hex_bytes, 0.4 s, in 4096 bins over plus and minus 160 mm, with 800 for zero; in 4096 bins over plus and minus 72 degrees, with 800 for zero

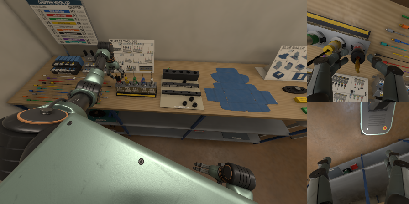R 308 690 -18, 0 100 1, -91 0 42, 126, tips 0 -75 146, 12 74 147, -12 74 147. L -288 574 614, 0 100 0, -99 0 -16, 45, tips 0 31 145, 12 -30 147, -12 -31 147. Base. Head 24 57. Camera 737, 0 84 55, 100 0 0

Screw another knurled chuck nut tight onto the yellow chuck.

8008008008008008000008008008008008008008008008007F680465C800800800A6D800800800800800800800800800800800800800800
